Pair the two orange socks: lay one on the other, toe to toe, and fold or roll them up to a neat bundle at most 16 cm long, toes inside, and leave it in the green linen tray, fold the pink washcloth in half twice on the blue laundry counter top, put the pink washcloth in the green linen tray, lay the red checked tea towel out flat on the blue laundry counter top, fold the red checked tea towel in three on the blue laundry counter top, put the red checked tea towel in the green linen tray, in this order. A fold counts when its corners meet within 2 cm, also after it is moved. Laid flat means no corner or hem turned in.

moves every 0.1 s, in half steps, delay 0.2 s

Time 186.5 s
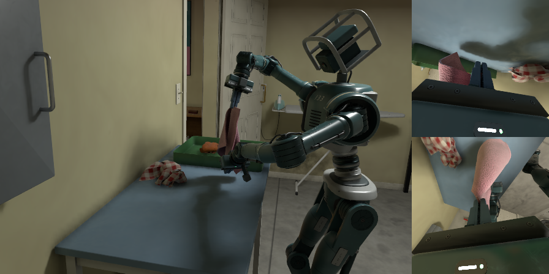C514 R533557611477591465593532521003e582517696 L529624603477564573405500470003e564568494

hold
hold
hold
hold
hold
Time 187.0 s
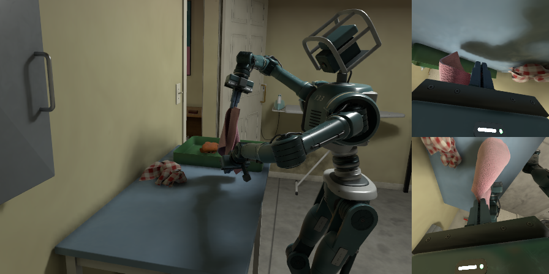C514 R533557611477591465593532521003e582517696 L529624603477564573405500470003e564568494

hold
hold
hold
hold
hold
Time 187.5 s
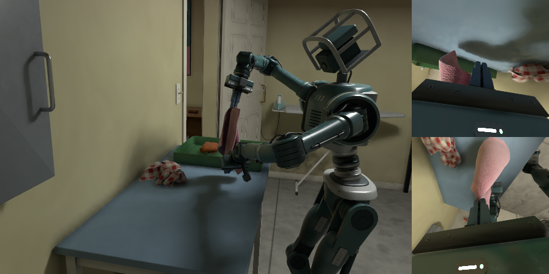C514 R533557611477591465592532521003e582517696 L529624603477564573405500470003e564568494

hold
hold
hold
hold
hold
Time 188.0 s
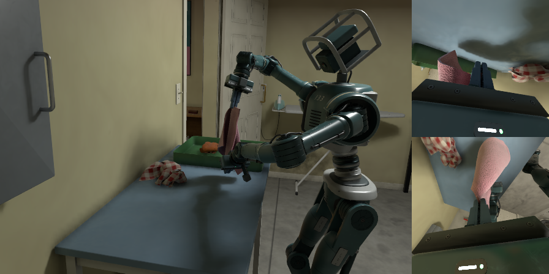C514 R533557611477591465593532521003e582517696 L529624603477564573405500470003e564568494

hold
hold
hold
hold
hold
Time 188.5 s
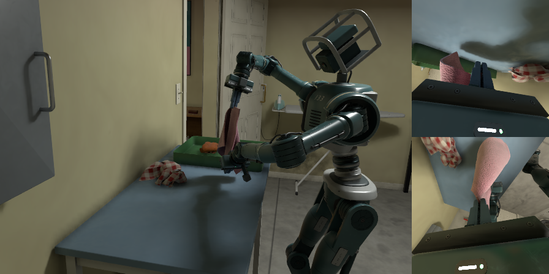C514 R533557611477591465593532521003e582517696 L529624603477564573405500470003e564568494

hold
hold
hold
hold
hold
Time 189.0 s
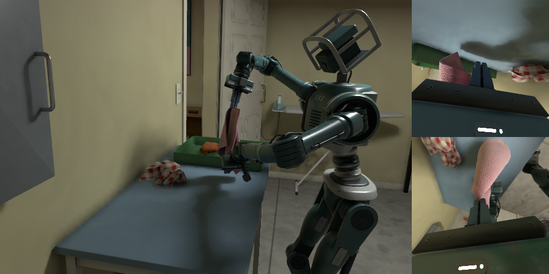C514 R533557611477591465592532521003e582517696 L529624603477564573405500470003e564568494

hold
hold
hold
R509502500495504498500 L504482482493502499500
R518506500488508495500 L510464463485506501500
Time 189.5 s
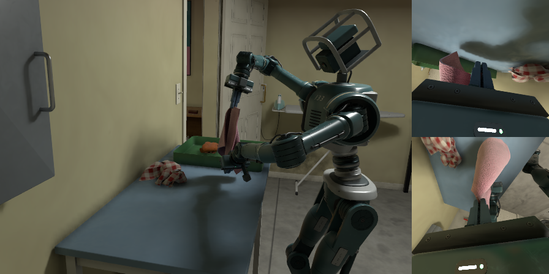C514 R533557611477591465592532521003e582517696 L529624603477564573405500470003e564568494

R526508502484510495500 L514450450479510502500
R529510503481512494500 L517444442476512501500
R530510502480512492500 L517440437476514501500
R532510501482512491500 L517438437476516501500
R531512504482512491500 L519438441476516501500
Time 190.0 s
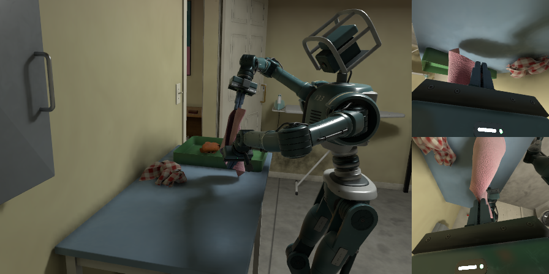C514 R538559611477587456595530511003e585520701 L532614593480574564403495477003e567558488

R531516504479510491500 L520438442473516500500
R530518502479510491500 L520438447475516500500e519454485
R530518502481510490500 L519438450477516499500
R532520501481510490500 L521438450476518497500
R533522503481510490500 L522438455474518498500
